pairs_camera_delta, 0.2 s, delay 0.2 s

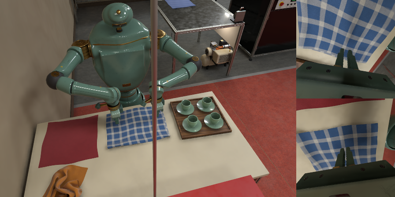R -182 133 1215, 3 72 69, -27 -66 70, 6. L 48 93 1246, 3 71 70, -29 -66 69, 12. Base. Camera 1774, -2 -72 -69

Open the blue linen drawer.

R: position x=-10 y=-35 z=-6 rotation rx=-0.4 ry=-9.0 rz=-8.7 grip=+16 | L: position x=+27 y=-38 z=-16 rotation rx=-0.5 ry=-7.7 rz=-6.8 grip=+20 | base forward=+0 left=+0 turn_left=+0.0
